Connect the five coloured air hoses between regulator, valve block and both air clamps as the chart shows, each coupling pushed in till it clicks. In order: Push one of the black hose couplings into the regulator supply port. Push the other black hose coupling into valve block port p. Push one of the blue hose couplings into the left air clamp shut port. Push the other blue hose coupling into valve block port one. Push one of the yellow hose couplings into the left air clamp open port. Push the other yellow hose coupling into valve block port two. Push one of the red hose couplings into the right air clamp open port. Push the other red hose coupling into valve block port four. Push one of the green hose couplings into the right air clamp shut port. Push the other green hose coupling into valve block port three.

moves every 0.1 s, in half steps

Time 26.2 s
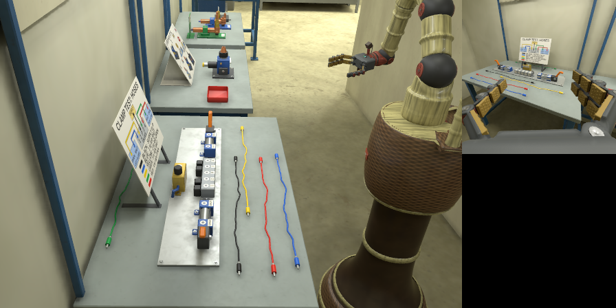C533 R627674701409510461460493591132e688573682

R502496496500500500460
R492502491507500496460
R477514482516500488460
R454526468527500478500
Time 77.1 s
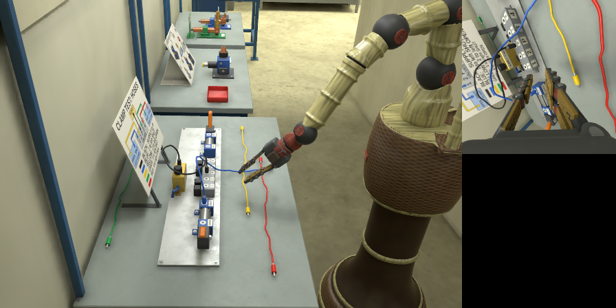C533 R517725563432572513564568465027e628594575

R517492534453556497500
R518494536453558497500
R518492536454560498500
R516494537457562499500
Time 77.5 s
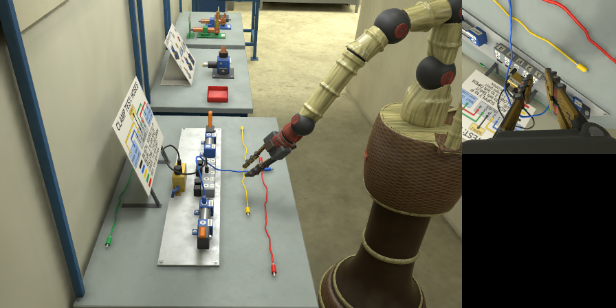C533 R521724571439578514535543417027e629591579

R516496537457562499500
R515496538458562501500
R516496540461562501500
R516498540461564501500
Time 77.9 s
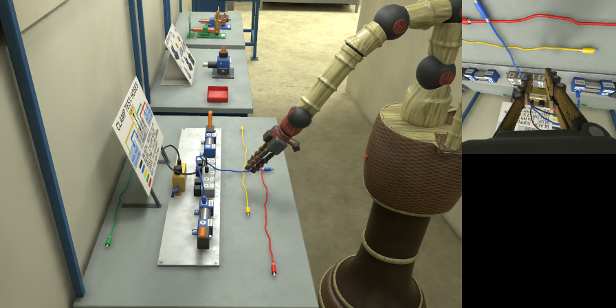C533 R523723579446583516492514401027e629588582

R515498538461564501500
R515500538462564500500
R515500538463564502500
R515500538465566501500
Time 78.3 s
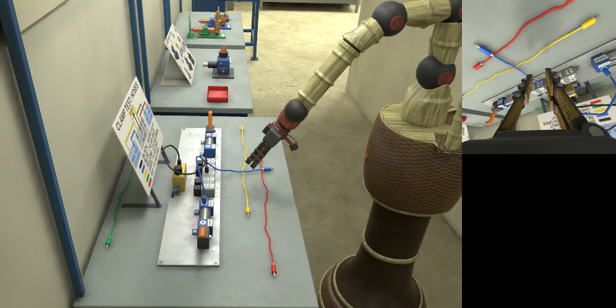C533 R526724586453587516447486416027e629587585

R518502539466566498500
R516502537466566498500
R518506539467568497500
R518504539469568496500
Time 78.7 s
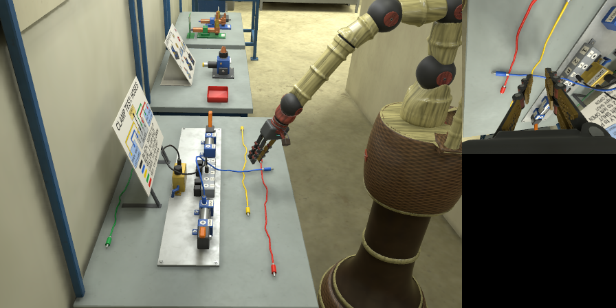C533 R529726594462591515414471458027e626584589

R519506538470568493500
R521508536471570492500
R521508536473570491500
R521508536475570490500
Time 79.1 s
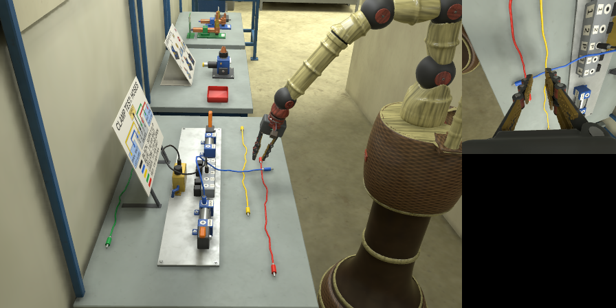C533 R533728602474596511404473512027e621583594

R521510536476570489500
R520512535480570487500
R523516535481570486500
R520516535486572485500
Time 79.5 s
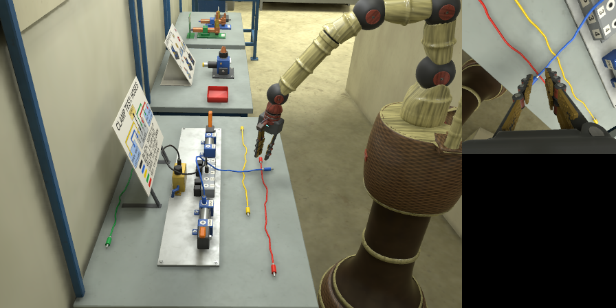C533 R537732610488599506423487562027e617586599

R520520532488572484500
R518528529490572485500
R517538523493570485500
R512544516497558488500
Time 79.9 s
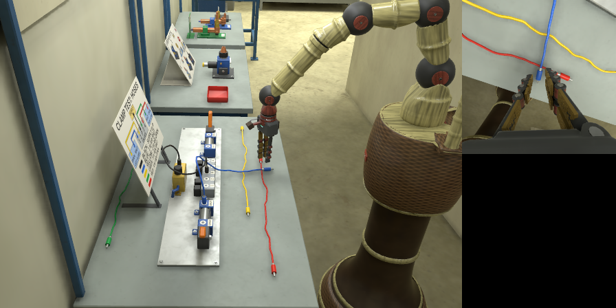C533 R540739615502600501463499593027e610592604

R509544506499544491500
R506528501500526496500
hold
hold
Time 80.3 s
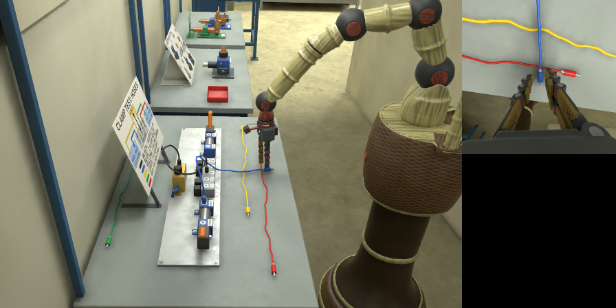C533 R540745615505600500479501598027e606597605

hold
hold
hold
R500514504501502502500
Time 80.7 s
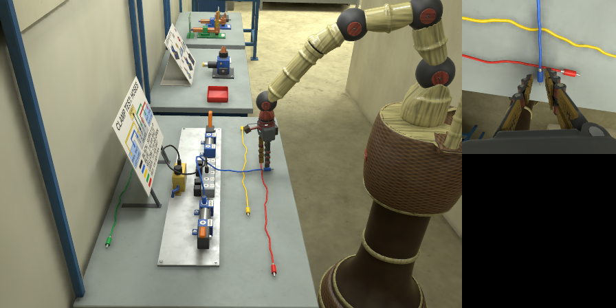C533 R540745615505600500479501598027e607597605

R500526507501504502500
R502532506501504502500
R500526504
R504522502
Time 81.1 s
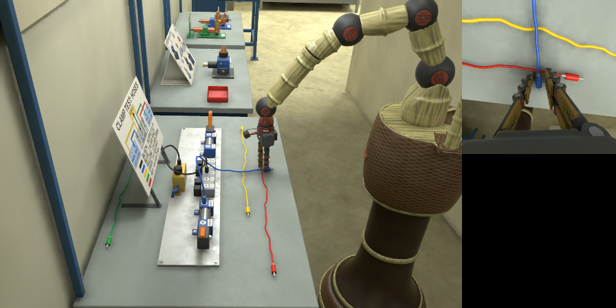C533 R540752616505600501481500598027e605602606

R504518502
R506512501
hold
hold
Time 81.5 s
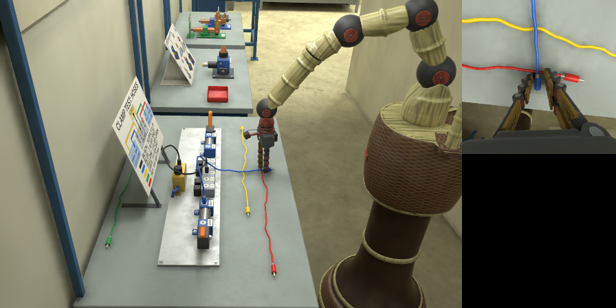C533 R540752617503600502481499598027e604603606

R506506498
R505502497
hold
hold
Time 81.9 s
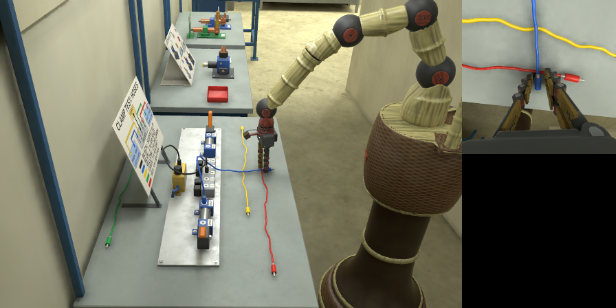C533 R540752616504600502481499598027e604603606

hold
R507500500
R508500502
hold
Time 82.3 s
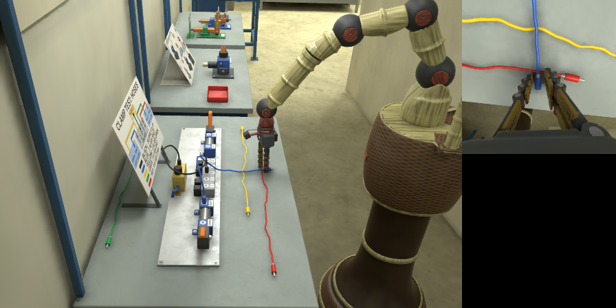C533 R540752616504600502481499598027e604602606

hold
R509502499
hold
R507502500499500498473
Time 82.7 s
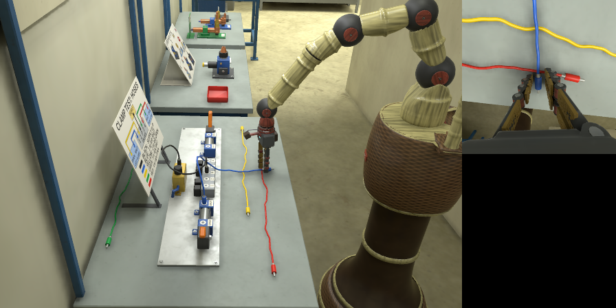C533 R540752616503600502481499598027e605602606

hold
hold
hold
hold
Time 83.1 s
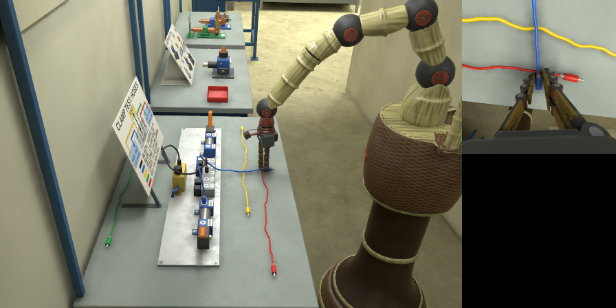C533 R540752616504600502481499598016e604602606

hold
hold
hold
hold
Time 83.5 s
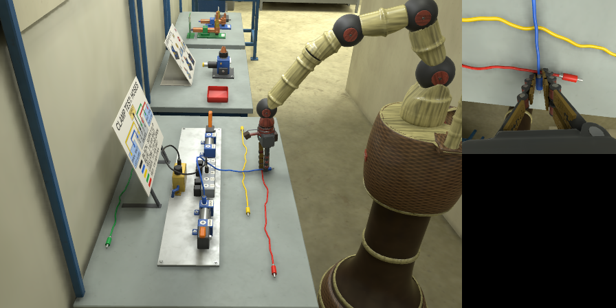C533 R540752616504600502481499598014e604602606

hold
hold
hold
R506478498
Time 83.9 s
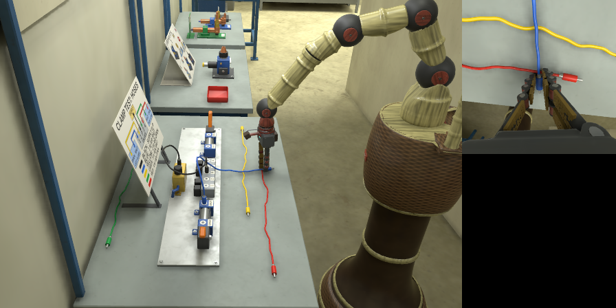C533 R540752616504600502481499598014e604602606

R503452498498500501500
R494424494493500507500
R488410489481498512500
R477416479469494522500
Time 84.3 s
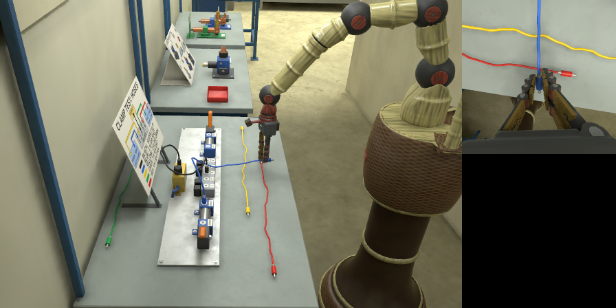C533 R538737614497600493480506598014e610592606

R467432471458492531500
R461444468455492538500
R455448467458492541500
R451454460462494548500
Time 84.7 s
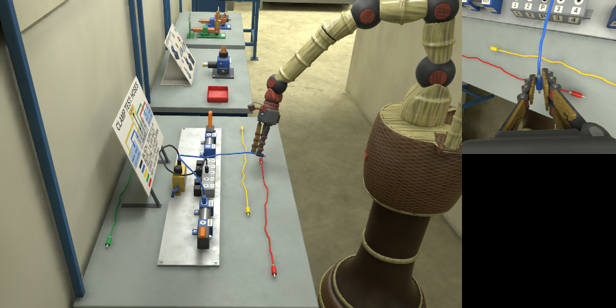C533 R530726607472589465469527591014e619588611

R444458453467496552500
R436466448476498556500e518542498
R431474444483502558500
R427484442491506560500e499558479
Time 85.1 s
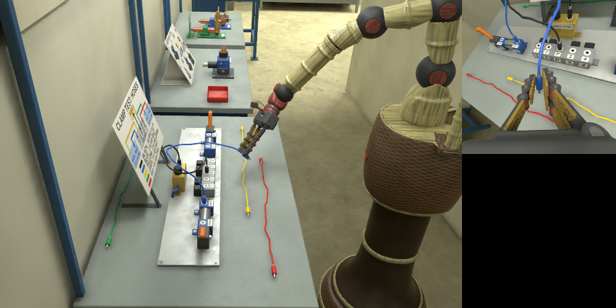C533 R516720595442566452457526587014e625597611

R424490440496508562500
R421496439501510561500e472572468
R424500440500512559500
R427504449500512552500e447580469
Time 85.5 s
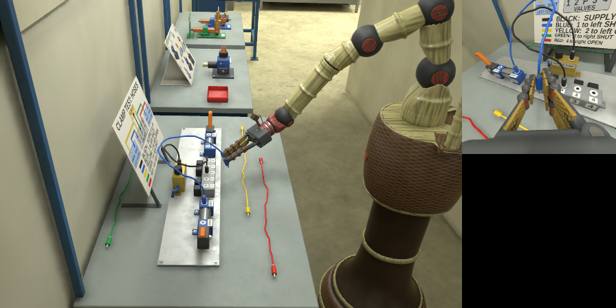C533 R498720582418536456456508589014e621611604

R438510454498510546500
R442518466498508537500e429580479
R448528471495506529500
R454528477493504523500
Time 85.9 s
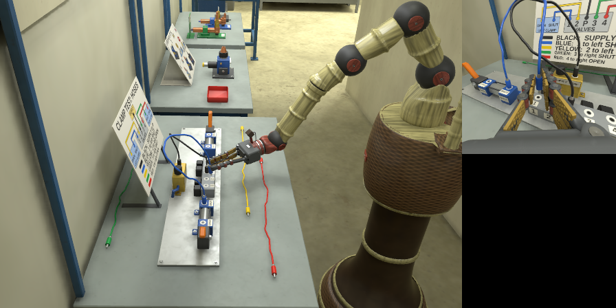C533 R485725575410514459459499591014e609627600

R467528481494502516500
R484514489496500509500
hold
hold
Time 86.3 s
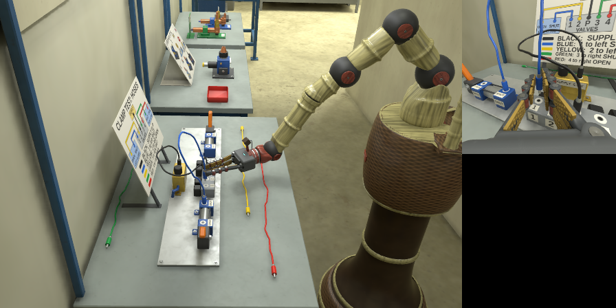C533 R482728573409508459459499591014e606637598

hold
hold
hold
hold
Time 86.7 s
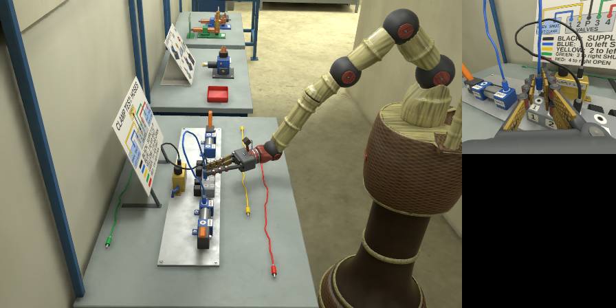C533 R482728573409508459459499591014e606637598

hold
R504510500
R506524498498500501500
R507526500
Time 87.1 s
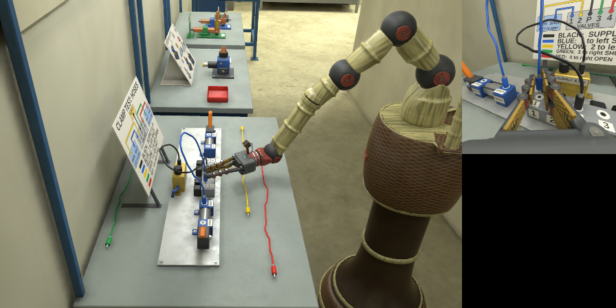C533 R482732572409507459459499591014e605640598

R503518501
R504514502
R506512501
R504510502
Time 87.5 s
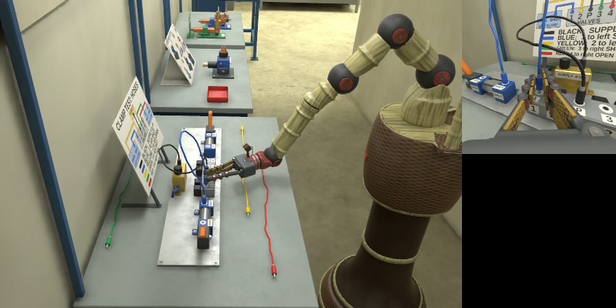C533 R482735572409507459459499591014e604643598

R503506501501500497500e504516500
Re504512500
hold
R503502501
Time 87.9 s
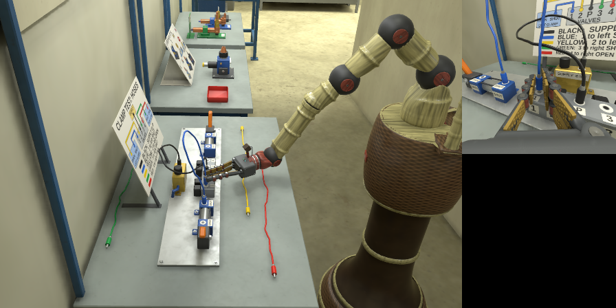C533 R482735572409507459459500591014e605644598

R503506501
R504510502
R504514502
R506516501501500497500
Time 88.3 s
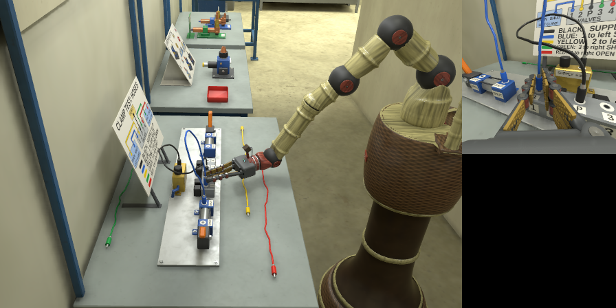C533 R482736572409507459459500591014e605645598

R506522501
R507526503501502494500
R508528502503502493500
hold
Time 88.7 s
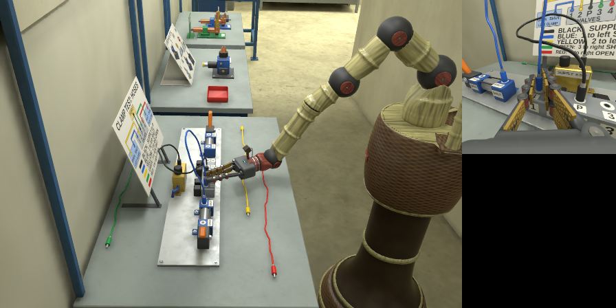C533 R482737572409506459459499591014e605647598

hold
R506518501
R506510501501500494500
R506502501
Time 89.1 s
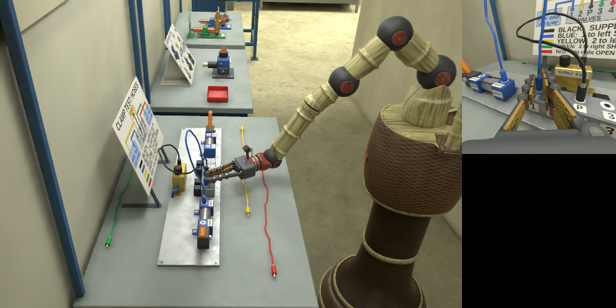C533 R482737572409507459459500591014e605646598

R503496501
hold
hold
R504500502
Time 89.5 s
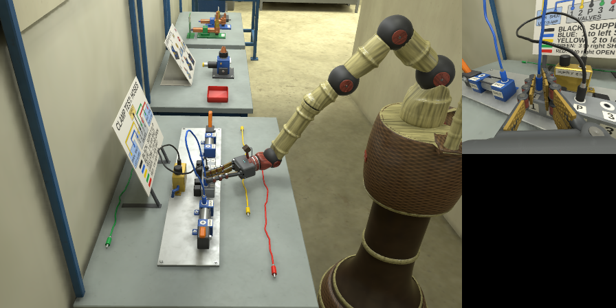C533 R482737572409508459459500591014e605645598

R506506501
R506512501
R506518501
R506522501501500494500
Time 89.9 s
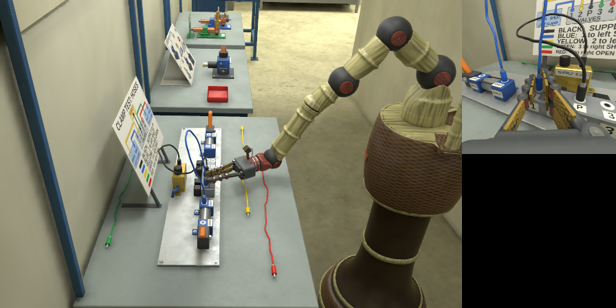C533 R482737572409506459459500591014e605647598

R507526503
R508524502
R511524502503502493500
hold
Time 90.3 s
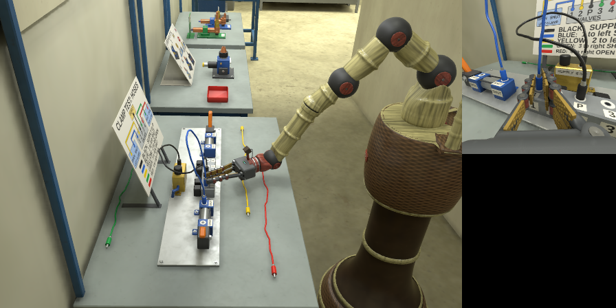C533 R482738572409506459459499591014e604648598

hold
R508522502
hold
R506522501
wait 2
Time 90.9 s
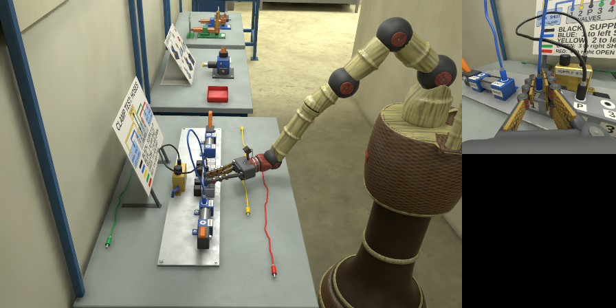C533 R482737572409506459459499591014e604648598

R506516501
R506508501501500494500
R503502501
R503496501501500497500
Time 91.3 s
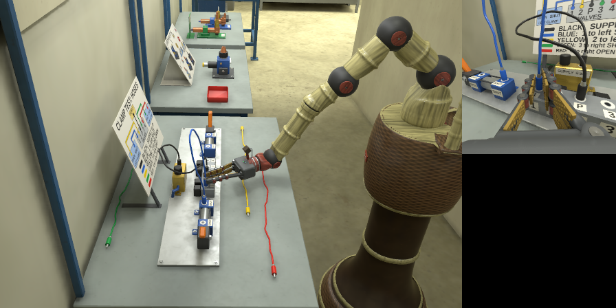C533 R482737572409507459459500591014e604646598

hold
hold
hold
hold
R503498501500500500510
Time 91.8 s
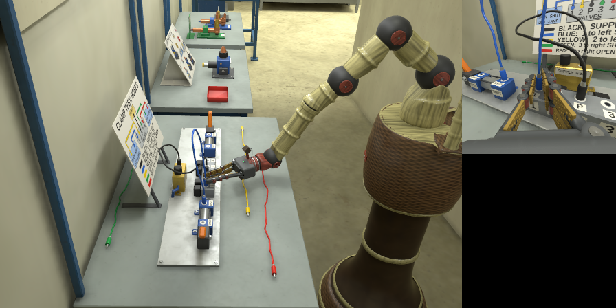C533 R482737572409508459459499591014e605646598

hold
hold
hold
hold
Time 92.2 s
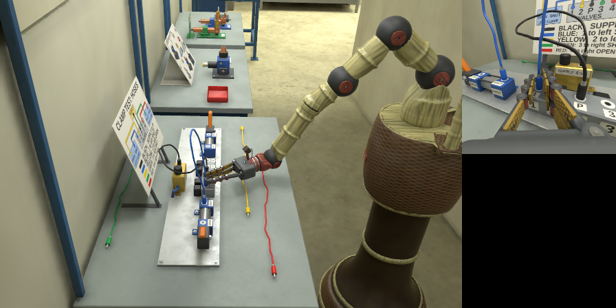C533 R482738572409508459459499591019e605646598

hold
hold
hold
hold
hold
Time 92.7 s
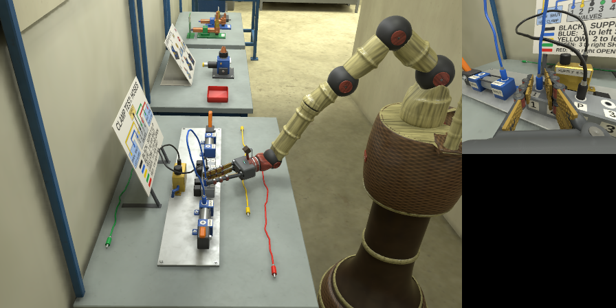C533 R482738572409508459459499591024e605646598

hold
hold
hold
R504494502
hold
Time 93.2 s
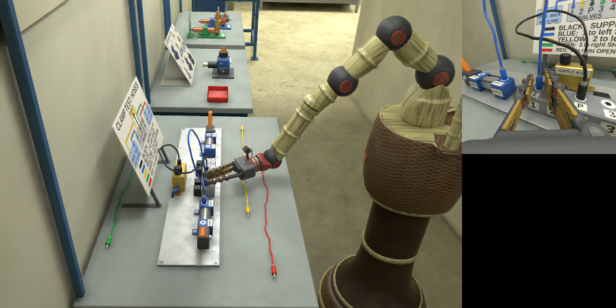C533 R482738572409508459459499591024e605645598

R504494502
hold
hold
R524492511501500497500
R546484520501500494500
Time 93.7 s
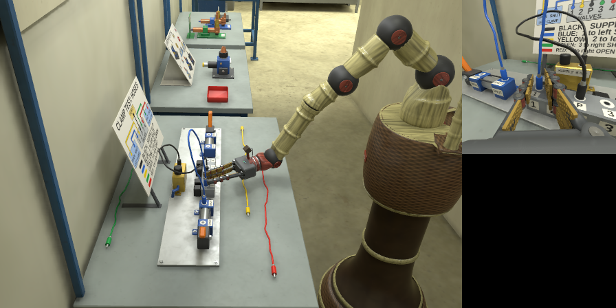C533 R484737573409508459459500591024e605644598

R556476524510500486500
R552472522518498479500
R550468518522498474506
R548474512535492477500
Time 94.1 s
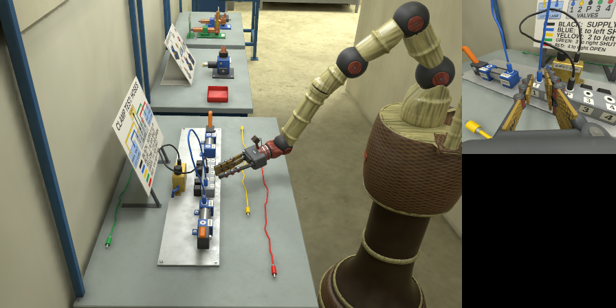C533 R495732577411525461459496591024e612626600

R543476504556482483500
R538480497567472490500
R533482493569466494500
R531488490569462496500
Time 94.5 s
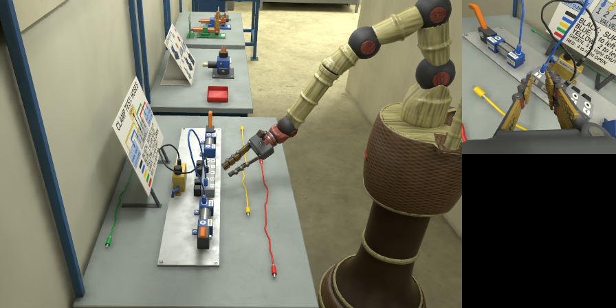C533 R503729577421549463443462573030e618609599

R526488488567458498500
R526490488564456500500
R524488489561452499500
R527490487558448498500
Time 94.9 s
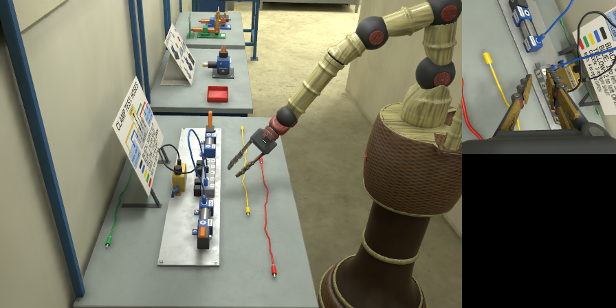C533 R508727574432566467427438527030e621600595

R523488488557446500500
R522492486554444499500
R521492484551442498500
R522494486550440497500
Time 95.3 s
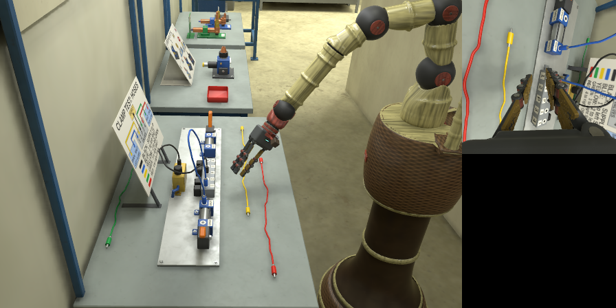C533 R512726571445578472427438471030e618591593

R522494486547438496500
R519494485543436496500
R518498484540434496500
R518500484538434497500
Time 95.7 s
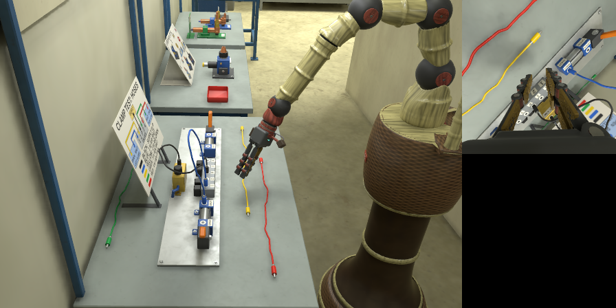C533 R515725568458588477451457424030e608581589

R516500485536432496500
R515502483531430497500
R514504484529430498500
R513506483528430496500
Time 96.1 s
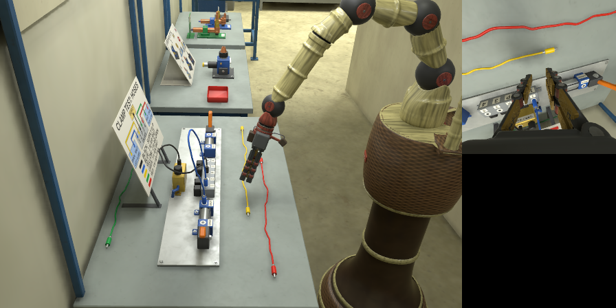C533 R518726564471594481496479402030e601577584

R510504482527428497500
R507508481522426498500
R506510480521426499500
R504510481518426498500
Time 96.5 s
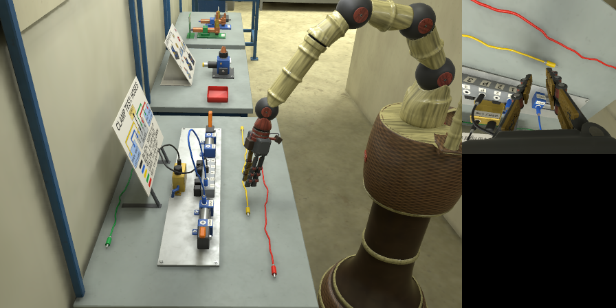C533 R519729559482597486547496412030e598580580

R504510481515426498500
R504514481514426496500
R503518479512426497500
R503526479510426496500
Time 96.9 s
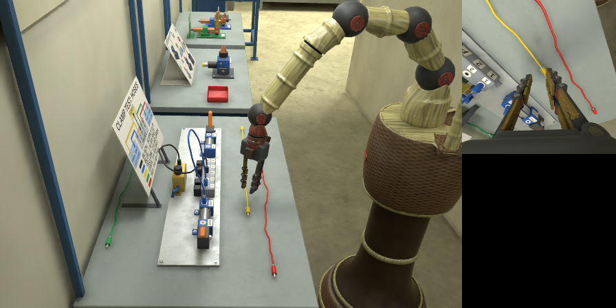C533 R519733555491599489587502450030e594586576

R503532482508426495500
R504542488507436496500
R505550492503452498500
R505540497502472499500
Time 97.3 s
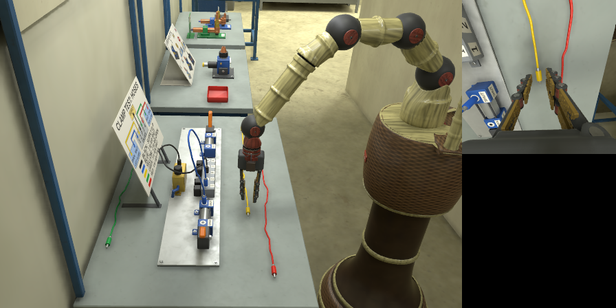C533 R519742551499600493600500495030e590595573

R503514501
hold
hold
R503498501
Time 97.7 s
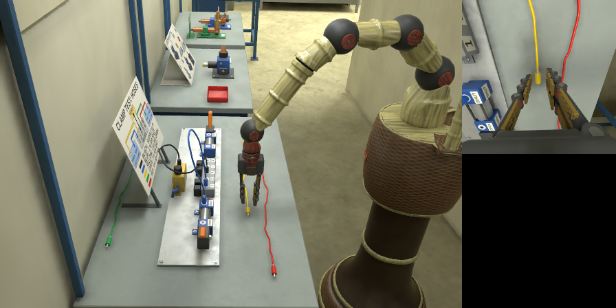C533 R519744551500600493600500499030e589597572

R499512498498500501500
R500524496496500500500
R501528497496500500500
R502524499497500502500
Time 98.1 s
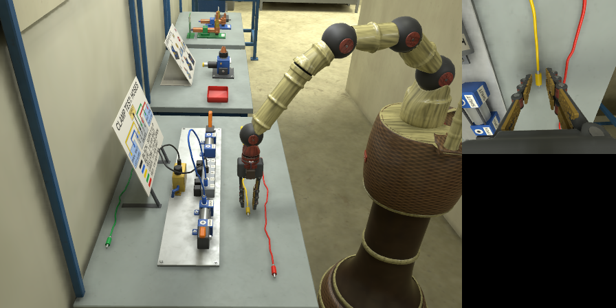C533 R519749550500600491600500499030e588601572

R502520499
R504518500
hold
R503500501
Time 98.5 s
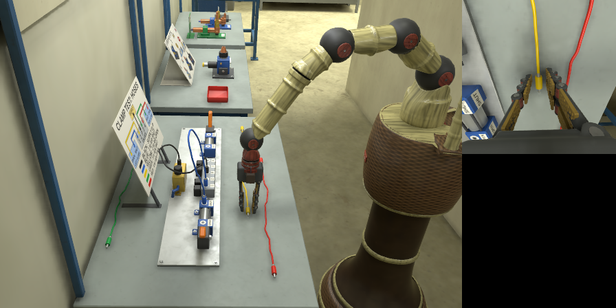C533 R519753550499600491600501499030e587604572

hold
hold
R503500501500500500470
hold
